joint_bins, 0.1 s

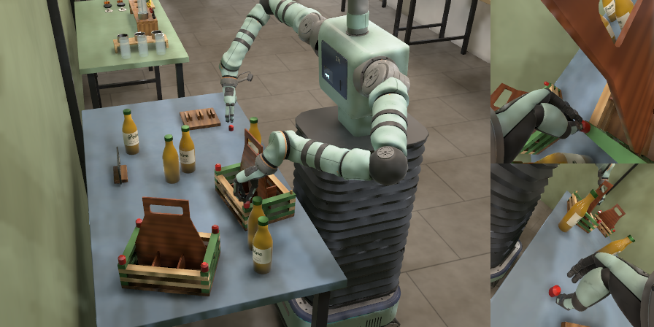R joints 40 96 -73 116 134 -30 -64, 332 -341 55, 0 0 -100, 39 92 0, 33, tips 12 17 105, 17 62 105, 3 62 106. L joints 40 72 -50 123 61 -68 72, 451 243 113, 1 0 -100, -97 24 -1, 0, tips 13 -34 104, 18 -42 105, 3 -44 104. Torso joints 276. Base. Camera 802 1418 1019, -24 -81 -54, -96 29 -1

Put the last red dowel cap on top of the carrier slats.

125 124 128 125 127 130 125 103 128 128 128 128 128 128 128 128 128 130 131 129 131 132 125 129 0 127 134 129 128 121 130 128 122 129 128 128 128 128
